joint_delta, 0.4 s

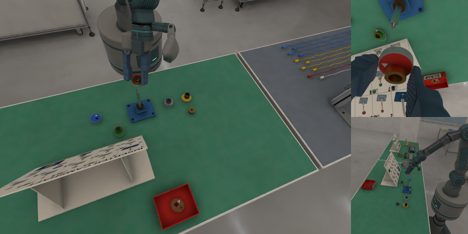R joints 21 5 130 -29 20 58, 465 -215 255, 36 -32 -88, 80 59 11, 44. Torso joints 204. Base. Camera 828 -401 746, -33 34 -88, 62 78 7

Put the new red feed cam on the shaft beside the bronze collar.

R456581487287600999490 B500500500
